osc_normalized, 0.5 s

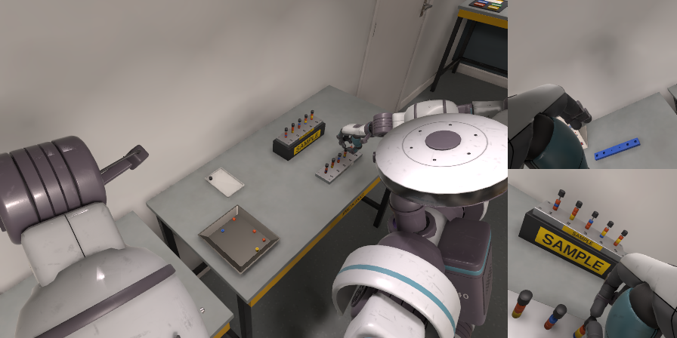R 448 -626 66, 9 -4 -100, 93 -36 10, 0, tips 24 43 133, 27 72 135, 9 55 79. L 502 516 675, 0 0 -100, -100 0 0, 119, tips 21 14 152, 30 -130 154, 6 -130 154. Base. Camera 99 610 1130, 41 -59 -70, -83 -56 -2

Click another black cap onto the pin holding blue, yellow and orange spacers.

[0.001, 0.001, -0.036, 0.000, 0.000, 0.000, 1.00, -0.006, -0.006, 0.006, 0.000, 0.000, 0.000, 0.000, 0.006, 0.001, 0.000, 0.000, 0.000, 0.000, 0.000, 0.000, -1.00, 0.000, 0.000, 0.000, 0.000, 0.000, 0.000, 0.000, 0.000, 0.000, 0.000, 0.000, 0.000]
